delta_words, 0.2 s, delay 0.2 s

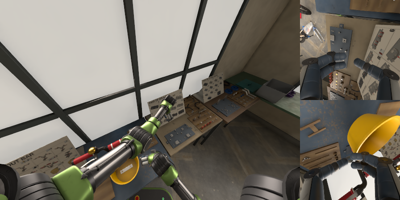R -43 759 217, -64 74 20, -70 -45 -56, 4, tips 0 -13 130, 12 9 131, -12 9 131. L 153 738 520, 22 95 -21, -52 29 80, 16, tips 0 17 130, 12 -16 131, -12 -16 131. Base. Camera 1703, 0 69 72, 100 0 0

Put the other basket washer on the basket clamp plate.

R left 27 up 15 near 26 tipaway 18 ccw 32 tipright 14 close 4t500504497i500497498m500497498 L right 0t500500500i500500500m500499500 B500500500
